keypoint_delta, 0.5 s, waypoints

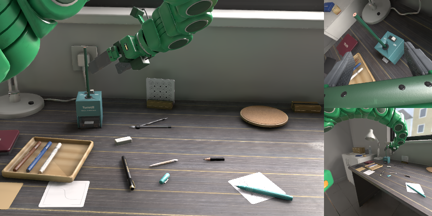R -135 305 940, -76 57 32, 54 27 80, 94. Camera 489, 1 41 91, 100 -1 0

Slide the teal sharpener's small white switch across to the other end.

done
